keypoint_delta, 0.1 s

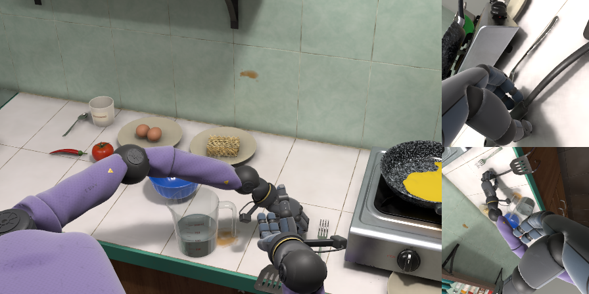R 75 793 936, -14 -35 92, -23 92 32, 83, tips 17 -11 104, 26 92 107, 7 92 107. L 145 1163 1279, 13 96 23, -97 7 23, 28, tips 17 -18 106, 26 -62 106, 7 -62 106. Camera 1181, -2 57 82, 100 3 0

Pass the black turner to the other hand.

R500500500 L500500500510499498490501502t500494500i500505500m500505500
